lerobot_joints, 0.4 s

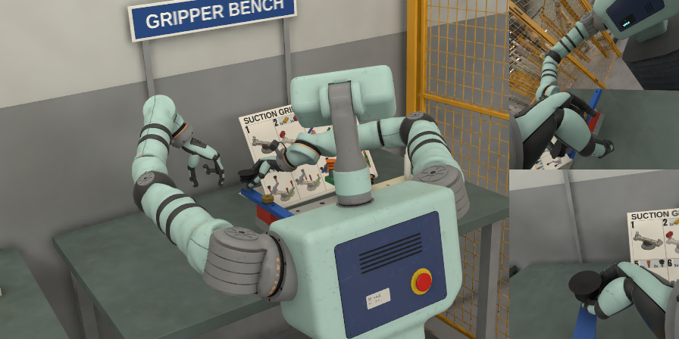R joints 96 61 -88 89 -123 29 -83, 677 -110 154, 19 73 -66, 97 -26 -2, 12, tips 12 27 104, 17 52 105, 3 50 105. L joints 101 31 -48 44 162 -133 -27, 570 58 234, 0 0 -100, 51 86 0, 31, tips 13 -9 104, 13 -70 105, 6 -37 62. Torso joints 206. Base. Camera -849 681 845, 83 -44 -36, -49 -87 -7
{"right_j1.pos": 96.1, "right_j2.pos": 60.6, "right_j3.pos": -87.8, "right_j4.pos": 88.6, "right_j5.pos": -123.1, "right_j6.pos": 28.5, "right_j7.pos": -82.8, "right_grip.pos": 15, "right_thumb_x.pos": 12.1, "right_thumb_y.pos": 26.6, "right_thumb_z.pos": 103.7, "right_index_x.pos": 16.7, "right_index_y.pos": 51.9, "right_index_z.pos": 104.7, "right_middle_x.pos": 3.3, "right_middle_y.pos": 50.2, "right_middle_z.pos": 105.0, "left_j1.pos": 100.7, "left_j2.pos": 30.7, "left_j3.pos": -48.5, "left_j4.pos": 44.4, "left_j5.pos": 161.9, "left_j6.pos": -132.8, "left_j7.pos": -26.9, "left_grip.pos": 39, "left_thumb_x.pos": 13.0, "left_thumb_y.pos": -9.3, "left_thumb_z.pos": 104.1, "left_index_x.pos": 12.7, "left_index_y.pos": -69.6, "left_index_z.pos": 105.3, "left_middle_x.pos": 5.7, "left_middle_y.pos": -36.7, "left_middle_z.pos": 61.7, "t1.pos": 205.7, "forward.pos": 0.0, "left.pos": 0.0, "turn_left.pos": 0.0}

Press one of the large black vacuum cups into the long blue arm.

{"right_j1.pos": 95.0, "right_j2.pos": 60.0, "right_j3.pos": -87.7, "right_j4.pos": 87.9, "right_j5.pos": -124.1, "right_j6.pos": 28.0, "right_j7.pos": -82.2, "right_grip.pos": 0, "right_thumb_x.pos": 13.7, "right_thumb_y.pos": 45.4, "right_thumb_z.pos": 96.8, "right_index_x.pos": 16.8, "right_index_y.pos": 40.9, "right_index_z.pos": 101.0, "right_middle_x.pos": 3.7, "right_middle_y.pos": 43.3, "right_middle_z.pos": 102.4, "left_j1.pos": 100.9, "left_j2.pos": 30.3, "left_j3.pos": -48.5, "left_j4.pos": 43.5, "left_j5.pos": 162.0, "left_j6.pos": -133.2, "left_j7.pos": -27.1, "left_grip.pos": 39, "left_thumb_x.pos": 13.5, "left_thumb_y.pos": -9.1, "left_thumb_z.pos": 104.1, "left_index_x.pos": 12.8, "left_index_y.pos": -70.0, "left_index_z.pos": 105.5, "left_middle_x.pos": 5.7, "left_middle_y.pos": -36.7, "left_middle_z.pos": 61.8, "t1.pos": 205.4, "forward.pos": 0.0, "left.pos": 0.0, "turn_left.pos": 0.0}
